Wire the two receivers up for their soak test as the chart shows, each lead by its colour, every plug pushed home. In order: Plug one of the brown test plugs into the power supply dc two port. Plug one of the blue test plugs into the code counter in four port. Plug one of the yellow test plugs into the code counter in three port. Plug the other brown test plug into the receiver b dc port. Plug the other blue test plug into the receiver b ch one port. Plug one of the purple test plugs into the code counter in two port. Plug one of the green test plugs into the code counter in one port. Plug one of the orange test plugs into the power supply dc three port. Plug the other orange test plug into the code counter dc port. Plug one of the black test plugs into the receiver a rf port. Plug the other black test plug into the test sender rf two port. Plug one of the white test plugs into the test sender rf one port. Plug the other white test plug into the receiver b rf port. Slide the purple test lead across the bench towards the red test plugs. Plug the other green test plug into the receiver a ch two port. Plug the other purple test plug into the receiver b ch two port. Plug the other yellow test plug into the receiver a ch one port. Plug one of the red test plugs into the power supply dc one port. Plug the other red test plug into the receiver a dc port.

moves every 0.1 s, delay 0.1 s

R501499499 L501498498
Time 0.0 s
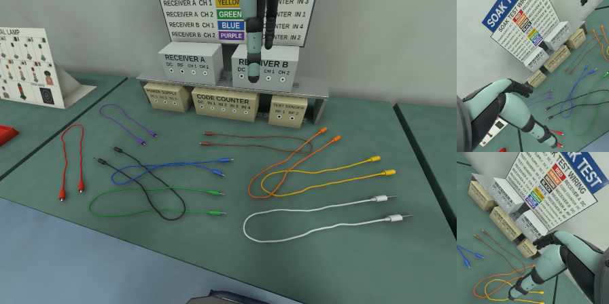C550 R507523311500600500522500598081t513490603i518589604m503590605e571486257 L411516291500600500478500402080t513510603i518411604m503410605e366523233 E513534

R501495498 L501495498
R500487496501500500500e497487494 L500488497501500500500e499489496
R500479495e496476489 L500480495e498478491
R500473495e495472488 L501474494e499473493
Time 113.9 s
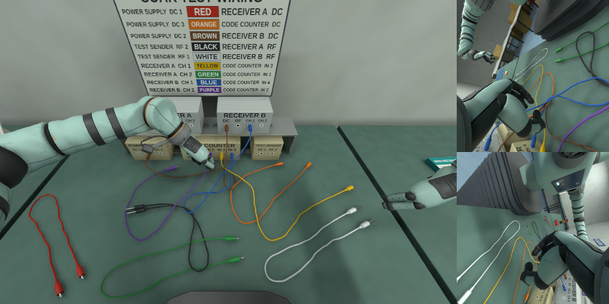C547 R586587295488594532406499467009t515524590i515554592m506537562e629527223 L481605331513597521416500554008t515475590i515445591m506463562e399556294 E500539

L511507472501518499500
L511508472501518499500
L511508471501519498500
L511507471501519498500
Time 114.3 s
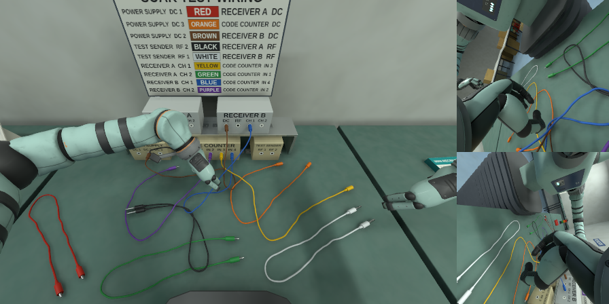C547 R586587295488594532406499467009t515524590i515554592m506537562e629527223 L486609319521596519435499576008t515475590i515445591m506463562e401558295 E500539

L511507472501518499500
L510507472501518498500
L510508472501518498500
L511508472500519498500
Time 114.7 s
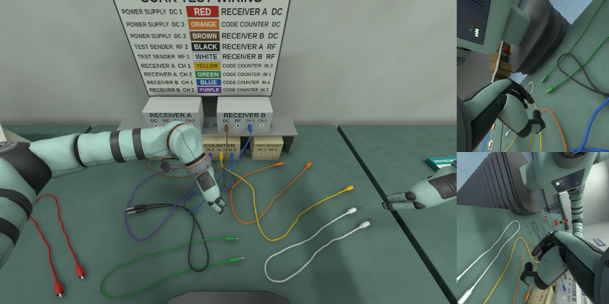C547 R586587295488594532406499467009t515524590i515554592m506537562e629527223 L492613306528595513459499591008t515475590i515445591m506463562e405560297 E500539

L511509473500519498500
L510510474500518498500
L509512477500516499500
L507513482501514499500
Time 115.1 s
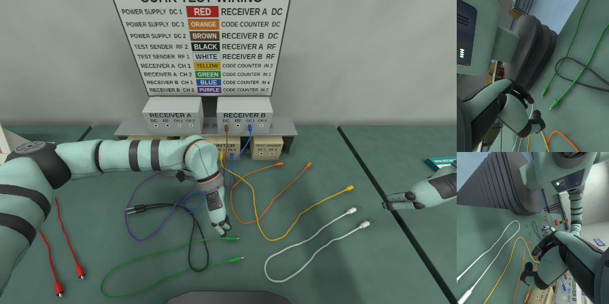C547 R586587295488594532406499467009t515524590i515554592m506537562e629527223 L497618294533594505486500599008t515475590i515445591m506463562e412563299 E500539

L503515489500509499500
L501515494500504499500
L500510497
L499504499500501500500
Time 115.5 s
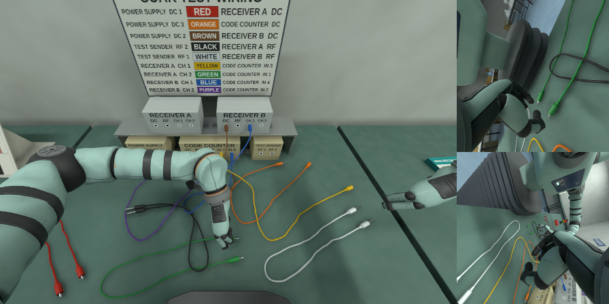C547 R586587295488594532406499467009t515524590i515554592m506537562e629527223 L499625290535594501498500600008t515475590i515445591m506463562e417567300 E500539

hold
hold
L498508499500503500500t500503500i500497500
L497518499500507500500t499504500i499496500
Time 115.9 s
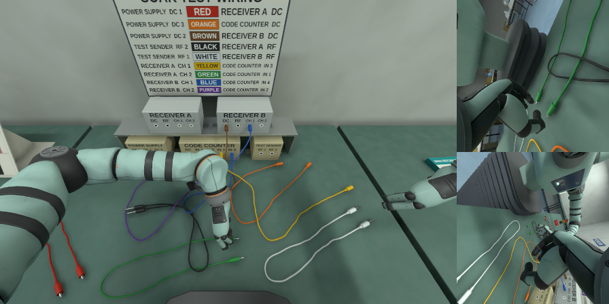C547 R586587295488594532406499467009t515524590i515554592m506537562e629527223 L499626290535594500500500600008t515475590i515445591m506463562e417567300 E500539

L498519500500507500500
L498516500501506501500
L499513499t500501500
L499510499
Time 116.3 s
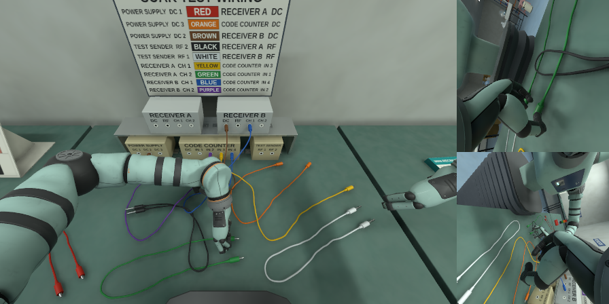C547 R586587295488594532406500467009t515524590i515554592m506537562e629527223 L498634290534594497509500600014t514479590i514442591m506463562e421570300 E500539

L499507499
L499504499
L499502499
hold
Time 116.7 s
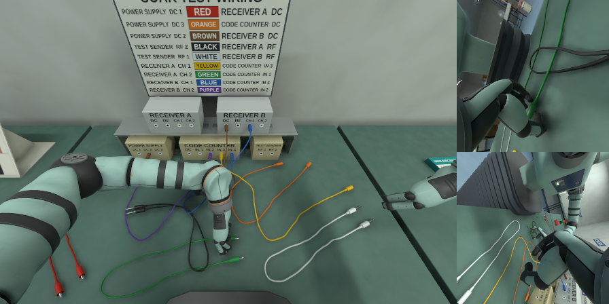C547 R586587295488594532406500467009t515524590i515554592m506537562e629527223 L498638290534594497510500600014t514479590i514441591m506463562e422572300 E500539

Li500500501
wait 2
L500499500t500495500i500504501
L501497499
Lt501496500i501504500
Lt501498500i501505500
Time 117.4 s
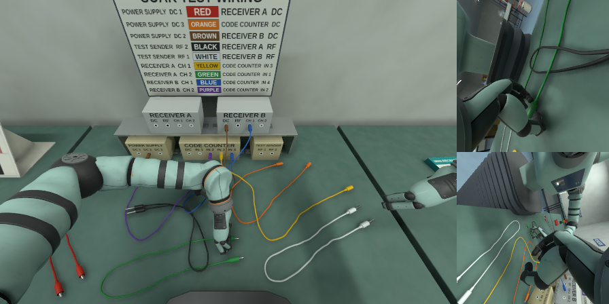C547 R586587295488594532406499467009t515524590i515554592m506537562e629527224 L499637290534594497510500600010t514477590i514444592m506463562e422572300 E500539

Li501505500
Lt500499500
Lt500498500i500505500
L499498500t500497500i500505500
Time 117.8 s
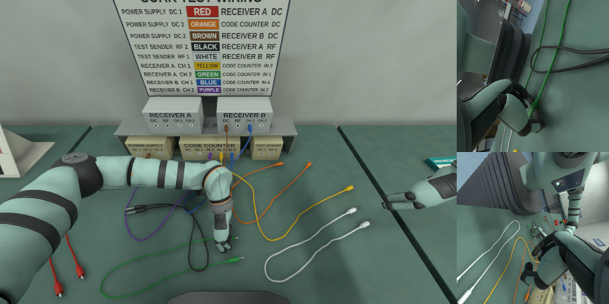C547 R586587295488594532406499467009t515524590i515554592m506537562e629527223 L499637290534594497510499600006t515474590i515449592m506463562e422572300 E500539

L499496500t500501500i500501500
L499494499t500499499i501502498
L499491498t500496497i501504496m500500497
L499489499t500493497i501506497
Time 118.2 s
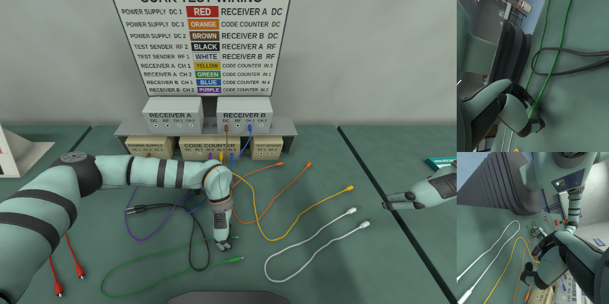C547 R586587295488594532406499467009t515524590i515554592m506537562e629527223 L499637290534594497510499600004t515474591i515451592m506463562e422571300 E500539

L499492499
Lt501493498i501506498m500500497
hold
Lt501493497m500500497
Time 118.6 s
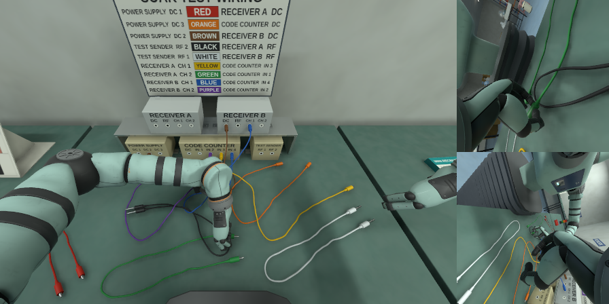C547 R586587295488594532406499467009t515524590i515554592m506537562e629527223 L499633290534594497510499600003t514473590i515452591m506463559e421570301 E500539

L500497499t501491496i501509496
L499489499500499500500t502485492i503514491m500500498
L498481500500496500500t503480488i504518487m500500498
L496480504500491501500m500500498
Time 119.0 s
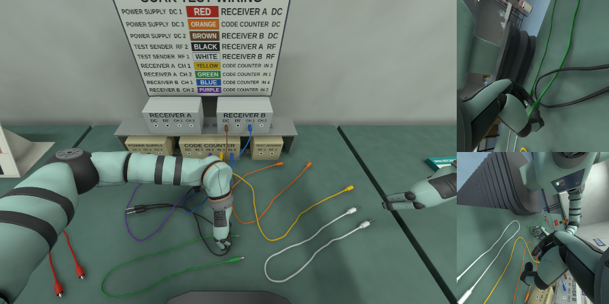C547 R586587295488594532406499467009t515524590i515554592m506537562e629527223 L499632290534594497509500600002t515473590i515453592m506463556e421569301 E500539

L494481508500487501500t503479487i505519486
L490482512499484501500i504519486m500499498
L488483516499483502500
L487485518499482502500
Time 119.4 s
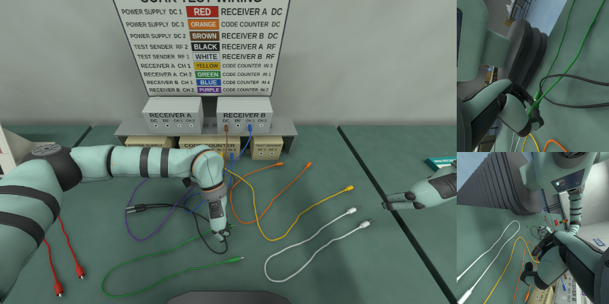C547 R586587295488594532406499467009t515524590i515554592m506537562e629527223 L497624293532595503494499600001t515472590i515453592m506463554e414565300 E500539

L487486518500482501500
L486487518500482501500
L486488519499482502500
L486489520499483502500
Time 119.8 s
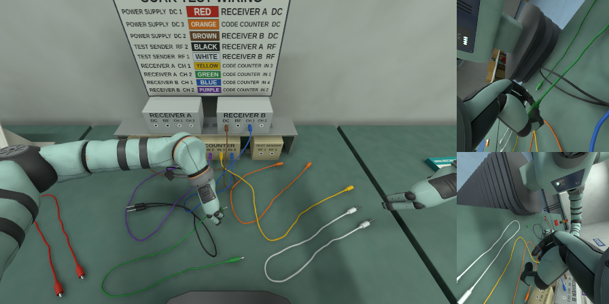C547 R586587295488594532406499467009t515524590i515554592m506537562e629527223 L491618302528595510466500594001t515471590i516452592m506462552e405563296 E500539

L486489520499483501500
L486490520499482501500
L486490520499482502500
L485491520499482502500
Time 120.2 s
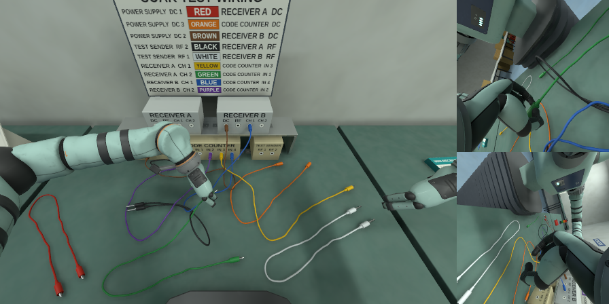C547 R586587295488594532406499467009t515524590i515554592m506537562e629527223 L485614311522596515442500581001t515471590i516452592m506462552e399560293 E500539

L485492521499482501500
L486493520499483501500
L486493521499482501500
L485494521499482501500
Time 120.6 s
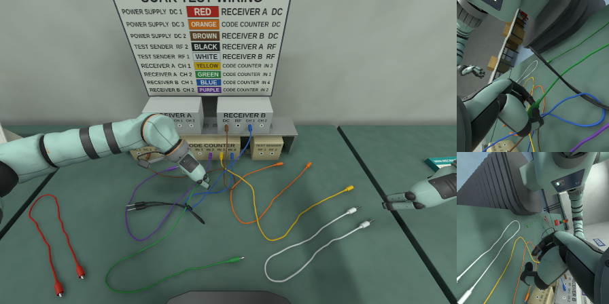C547 R586587295488594532406499467009t515524590i515554592m506537562e629527223 L478610322514597519419500559001t515471590i516452592m506462552e395558290 E500539

L485495521499482500500
L486496521499482500500
L486497522498482501500
L487500522498483501500
